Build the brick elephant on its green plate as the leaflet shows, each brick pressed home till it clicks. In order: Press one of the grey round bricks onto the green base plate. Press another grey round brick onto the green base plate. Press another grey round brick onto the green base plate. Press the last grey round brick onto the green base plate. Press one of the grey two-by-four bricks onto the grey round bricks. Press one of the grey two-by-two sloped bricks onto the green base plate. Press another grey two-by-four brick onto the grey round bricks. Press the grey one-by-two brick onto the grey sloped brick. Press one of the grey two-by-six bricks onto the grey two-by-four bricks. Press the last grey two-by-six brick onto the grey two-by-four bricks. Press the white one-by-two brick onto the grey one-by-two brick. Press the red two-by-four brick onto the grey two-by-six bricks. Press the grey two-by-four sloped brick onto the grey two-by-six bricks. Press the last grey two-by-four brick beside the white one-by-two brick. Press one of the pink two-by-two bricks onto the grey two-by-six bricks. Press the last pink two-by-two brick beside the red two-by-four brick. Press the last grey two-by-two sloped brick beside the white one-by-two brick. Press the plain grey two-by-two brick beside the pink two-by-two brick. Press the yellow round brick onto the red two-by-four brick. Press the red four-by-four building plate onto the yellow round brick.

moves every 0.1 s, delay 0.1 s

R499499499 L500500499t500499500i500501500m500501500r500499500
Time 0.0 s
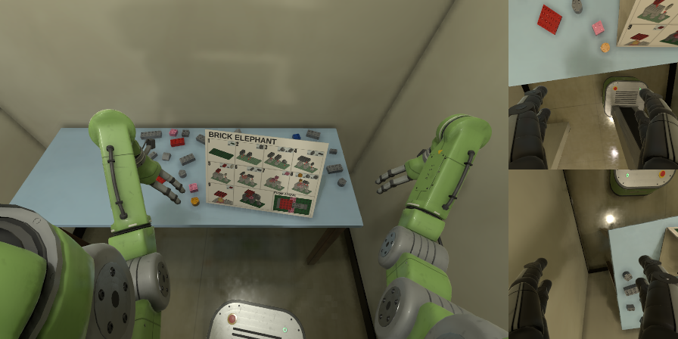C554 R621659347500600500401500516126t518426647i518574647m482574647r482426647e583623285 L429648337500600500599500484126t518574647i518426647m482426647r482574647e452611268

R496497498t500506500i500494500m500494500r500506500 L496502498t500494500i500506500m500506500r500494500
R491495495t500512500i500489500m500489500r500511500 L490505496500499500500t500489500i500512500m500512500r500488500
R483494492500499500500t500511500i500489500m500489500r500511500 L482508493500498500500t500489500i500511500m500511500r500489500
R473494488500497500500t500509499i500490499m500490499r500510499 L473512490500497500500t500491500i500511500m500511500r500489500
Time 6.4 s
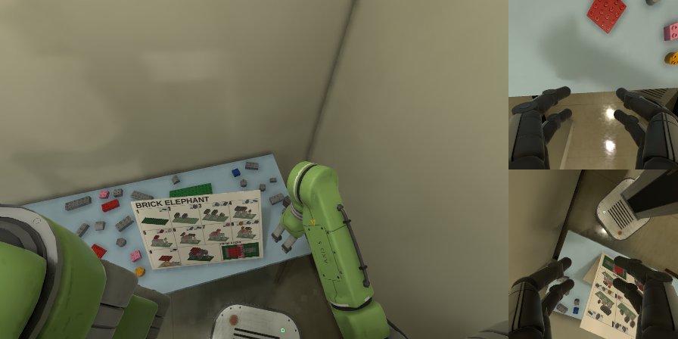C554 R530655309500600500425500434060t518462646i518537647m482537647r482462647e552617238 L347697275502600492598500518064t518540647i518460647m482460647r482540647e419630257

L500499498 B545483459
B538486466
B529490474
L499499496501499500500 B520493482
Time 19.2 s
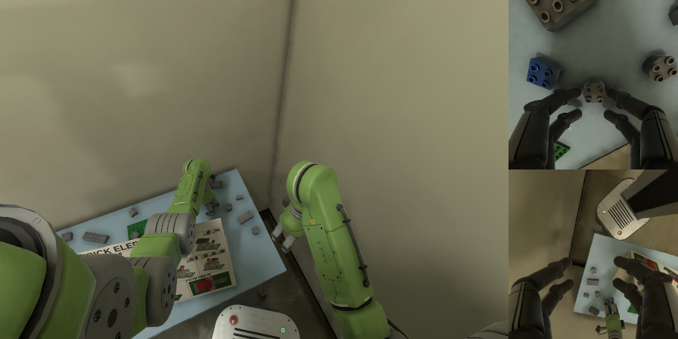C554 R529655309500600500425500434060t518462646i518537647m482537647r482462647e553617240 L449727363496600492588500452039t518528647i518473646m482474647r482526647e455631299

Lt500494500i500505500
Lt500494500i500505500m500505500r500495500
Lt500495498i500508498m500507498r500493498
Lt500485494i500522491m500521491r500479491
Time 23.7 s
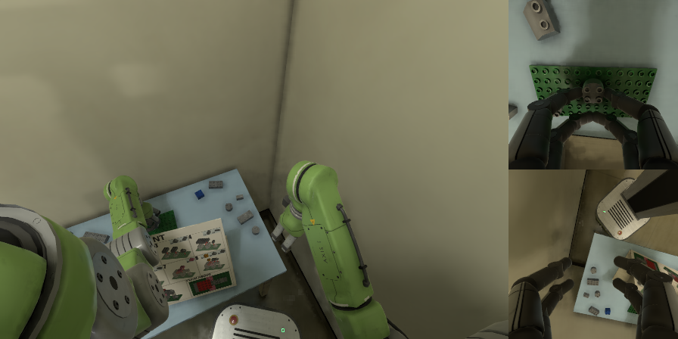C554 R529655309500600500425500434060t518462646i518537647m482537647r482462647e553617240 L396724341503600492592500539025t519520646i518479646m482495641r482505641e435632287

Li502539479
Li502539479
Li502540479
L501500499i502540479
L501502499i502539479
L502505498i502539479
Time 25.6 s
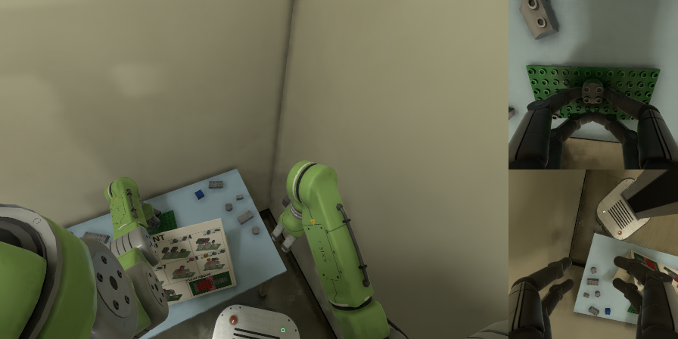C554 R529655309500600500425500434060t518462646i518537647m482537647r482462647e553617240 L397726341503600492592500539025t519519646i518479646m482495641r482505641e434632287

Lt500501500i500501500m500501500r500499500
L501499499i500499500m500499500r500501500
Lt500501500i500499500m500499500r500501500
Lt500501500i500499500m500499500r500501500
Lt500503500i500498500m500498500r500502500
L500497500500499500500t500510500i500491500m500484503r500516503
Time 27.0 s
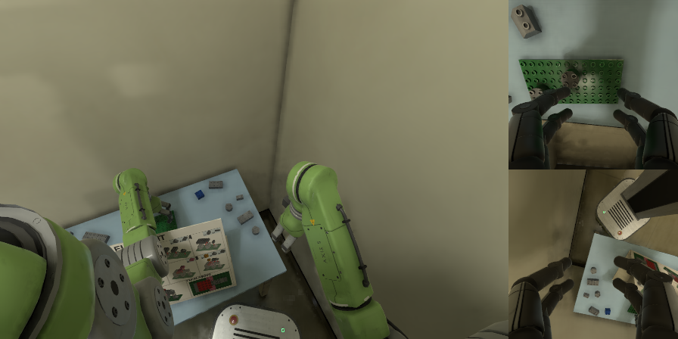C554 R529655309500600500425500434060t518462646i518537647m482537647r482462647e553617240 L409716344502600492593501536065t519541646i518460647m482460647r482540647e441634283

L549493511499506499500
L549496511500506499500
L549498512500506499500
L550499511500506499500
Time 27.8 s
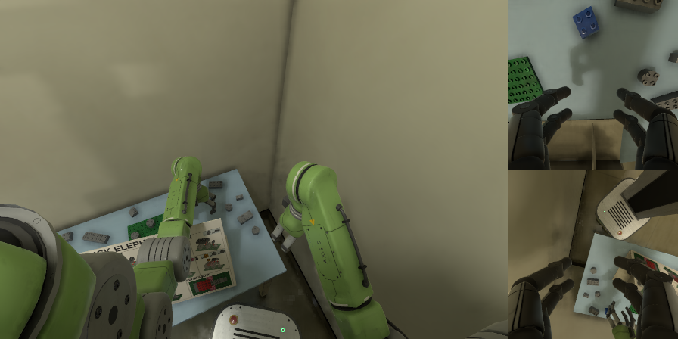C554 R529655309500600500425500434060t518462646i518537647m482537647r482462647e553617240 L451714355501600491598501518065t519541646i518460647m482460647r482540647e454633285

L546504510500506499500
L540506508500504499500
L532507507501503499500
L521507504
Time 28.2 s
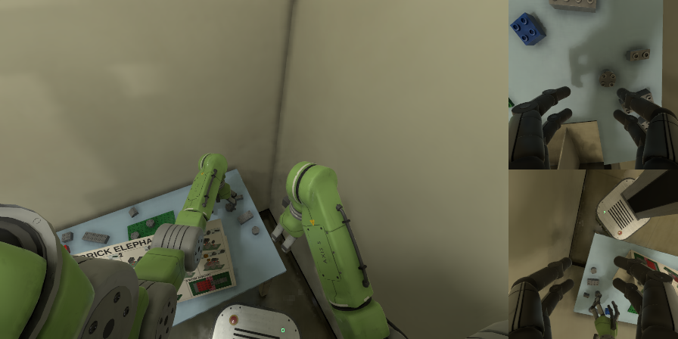C554 R529655309500600500425500434060t518462646i518537647m482537647r482462647e553617240 L470716359500600490600501510065t519541646i518460647m482460647r482540647e460631291

L512506502
L505504501
L501501499500501500500
L500499499
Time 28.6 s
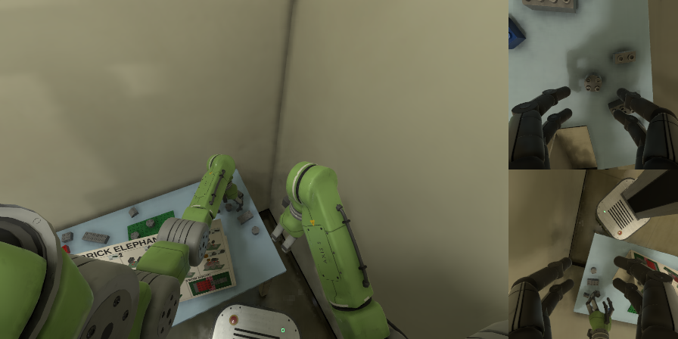C554 R529655309500600500425500434060t518462646i518537647m482537647r482462647e553617240 L475719361501600491600500509065t519541646i518460647m482460647r482540647e463630294

hold
L500501499t500497500i500503500m500503500r500497500
L500506499t500492500i500508500m500508500r500492500
L499512499t500488500i500512500m500512500r500488500
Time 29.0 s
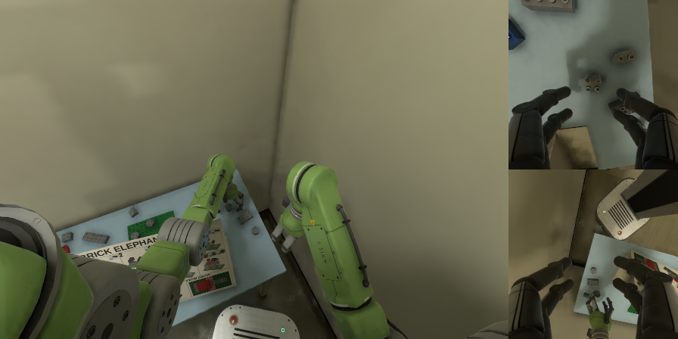C554 R529655309500600500425500434060t518462646i518537647m482537647r482462647e553617240 L475719361501600491600500508062t519539646i518461647m482461647r482538647e463630294

L499516499500499500500t500488500i500512500m500512500r500488500
L500517500t500489500i500512500m500512500r500487500
L500513499501500500500t500495501i500505500m500505500r500496500
L500507499t500493498i500511497m500512497r500488497
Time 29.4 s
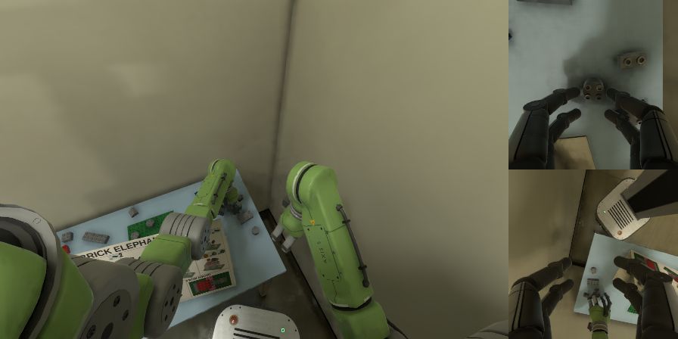C554 R529655309500600500425500434060t518462646i518537647m482537647r482462647e553617240 L474726361501600490600500509033t519524646i518475647m482476647r482524647e463630297

Lt500498500i500502500m500503500r500497500
Lt500497499i500503499m500503499r500496499
Lt500487496i500518494m500515494r500485494
Lt500477491i500532486m500529486r500471486
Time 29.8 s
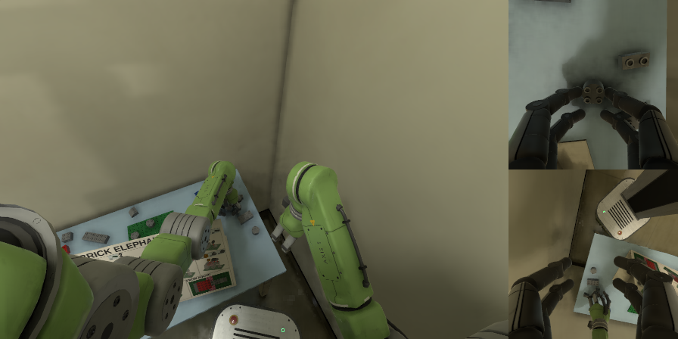C554 R529655309500600500425500434060t518462646i518537647m482537647r482462647e553617240 L474727361501600491600500509029t519522646i518477646m482482646r482518646e463631298

L500499499t500474488i500537481m500530483r500470483
L499494499m500519489r500481489
L497487498t500472487i500538481m500521489r500479488
L492480496500499500500e495504488
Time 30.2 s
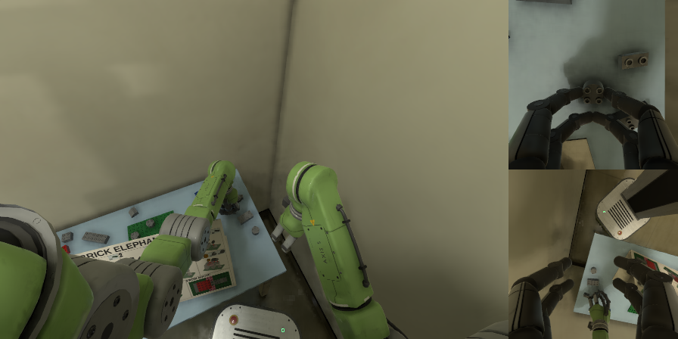C554 R529655309500600500425500434060t518462646i518537647m482537647r482462647e553617240 L474726360501600491600500509025t519520646i518479646m482495640r482505640e463631297

L485475494500498500500e492505485
L473476492500496500500
L464481489500495500500
L457488487499494500500
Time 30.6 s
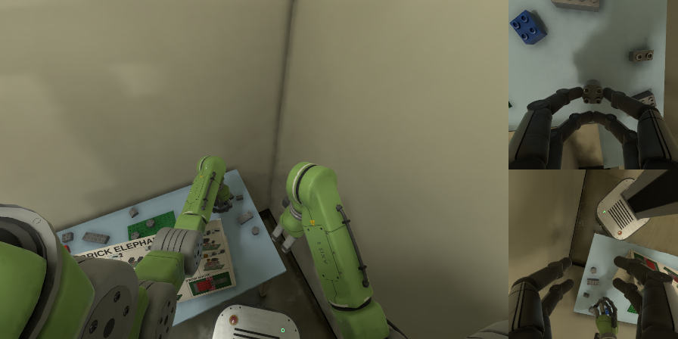C554 R529655309500600500425500434060t518462646i518537647m482537647r482462647e553618240 L465716358501600492599500513025t519519646i518479646m482495641r482505641e460633290

L453493486499493500500
L452497486500493500500
L452500486500493501500
L453500486499493501500
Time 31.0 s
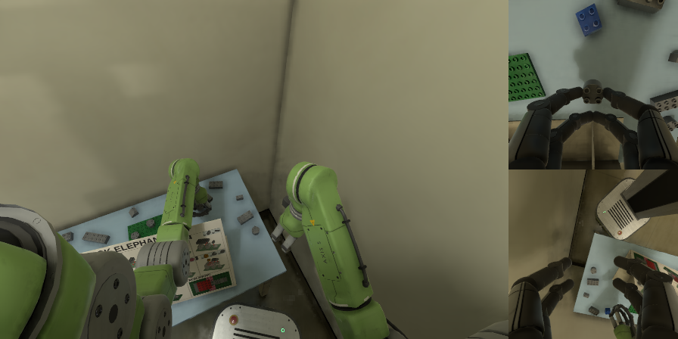C554 R529655309500600500425500434060t518462646i518537647m482537647r482462647e553618240 L445714352503600492597499523025t519519646i518479646m482495641r482505641e454634283

L456499487500494501500
L461499488500495501500
L468499489500496501500
L477499493
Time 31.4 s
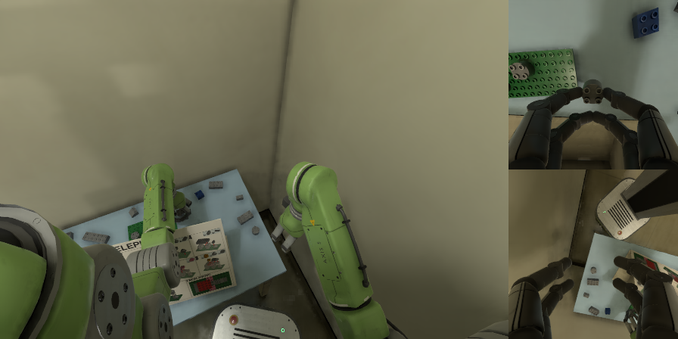C554 R529655309500600500425500434060t518462646i518537647m482537647r482462647e553618240 L427714347503600492595499532025t519519646i518478646m482495641r482505641e449634280

L486500495500499501500
L494500497
hold
L500499499
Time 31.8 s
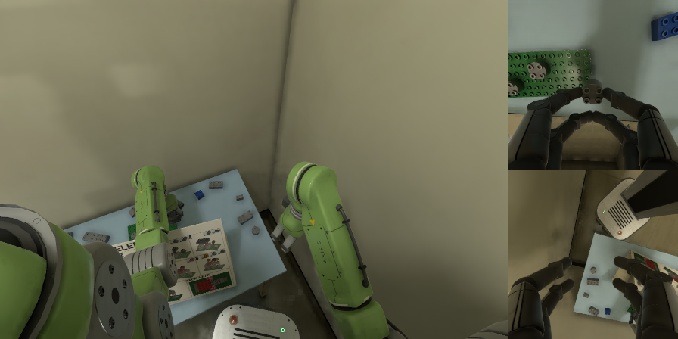C554 R529656309500600500425500434060t518462646i518537647m482537647r482462647e553618240 L421714345503600492594500533025t519519646i518478646m482495641r482505641e447634280

hold
B499500500
Lt500474488i500539480 B493503500
B484508500
B480510499
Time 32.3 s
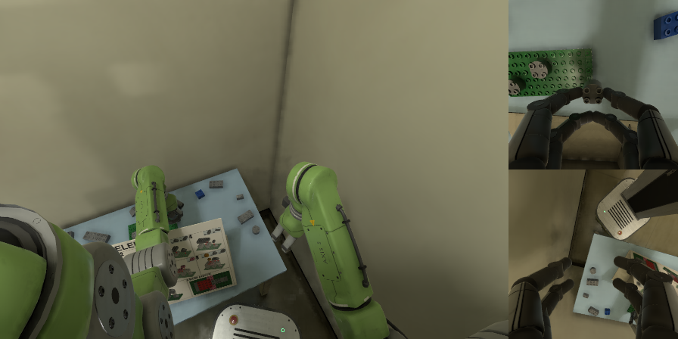C555 R529656308500600499425499434060t518462646i518537647m482537647r482462647e553618239 L421714344502600492594500533025t519519646i518479646m482495641r482505641e446634279

B486506500
hold
hold
hold
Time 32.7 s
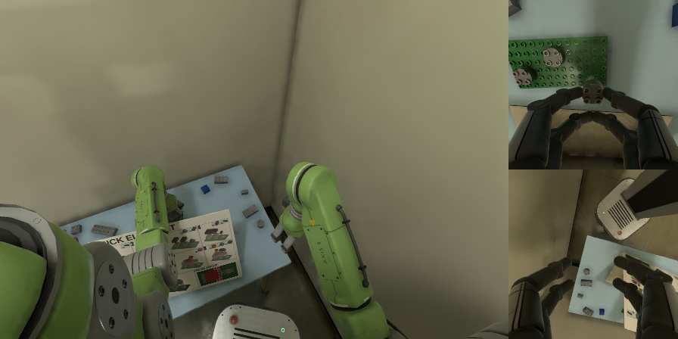C554 R530655310501600501425501434060t518462646i518537647m482537647r482462647e556618243 L422714347503600493594499533025t519519646i518479646m482495641r482505641e449634283

hold
hold
hold
hold
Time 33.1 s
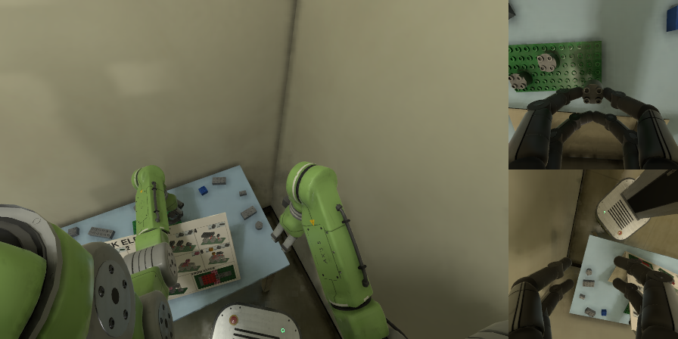C554 R529656308500600499425499434060t518462646i518537647m482537647r482462647e552618239 L421714344502600492594500533025t519519646i518479646m482495641r482505641e446634278

hold
hold
L495500499
L488499497
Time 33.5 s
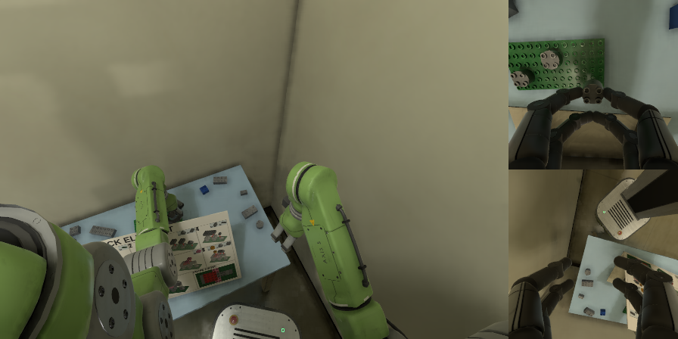C554 R529655309500600500425500434060t518462646i518537647m482537647r482462647e554618241 L421714346503600493594500533025t519519646i518479646m482495641r482505641e447634280

L478499494500498500500
L470500491500496500500
L469504490500495500500
L473507492500495501500
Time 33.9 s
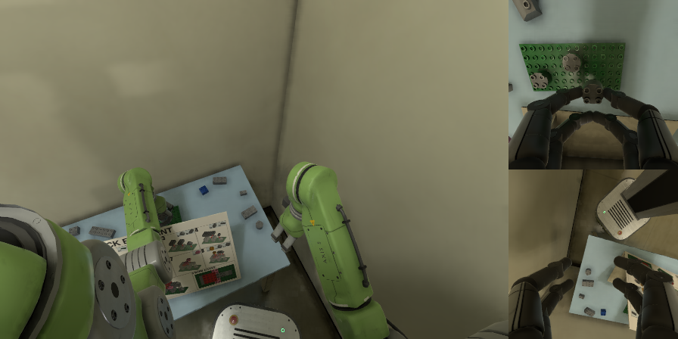C554 R529655309500600500425500434060t518462646i518537647m482537647r482462647e553618240 L410714342503600492593500537025t519519646i518479646m482495641r482505641e443634280

L483510495500497501500
L492511498
L498506499
L500501499
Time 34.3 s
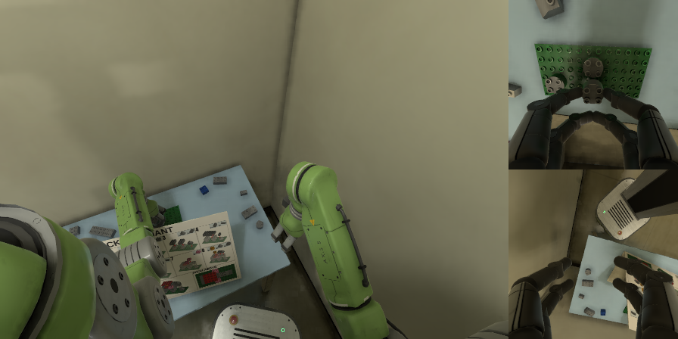C554 R529656309500600500425500434060t518462646i518537647m482537647r482462647e554618240 L404719341504600492592500540025t519519646i518479646m482495641r482505641e440634282

L501499499
hold
L501499498
L501500497
